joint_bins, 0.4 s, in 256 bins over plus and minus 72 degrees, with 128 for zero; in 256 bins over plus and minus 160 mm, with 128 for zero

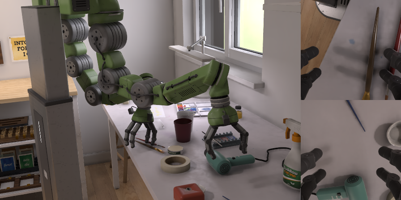R joints 71 8 60 48 130 134 -91, 248 -697 140, 5 -16 -99, -86 49 -13, 82, tips 18 -49 146, 18 49 147, -18 49 147, -18 -49 147. L joints -69 6 24 82 131 150 24, 185 -216 26, -21 -4 -98, 96 21 -21, 95, tips 19 56 146, 18 -55 147, -18 -55 146, -18 55 147. Torso joints 650. Base. Camera -527 -1574 649, 48 84 -27, 86 -51 -5

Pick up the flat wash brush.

128 128 128 128 128 128 128 167 128 128 128 128 128 128 128 128 128 128 128 128 132 129 129 126 128 128 123 192 128 128 128 128 128 128 128 128 128 128 128 128 128 128 128 128
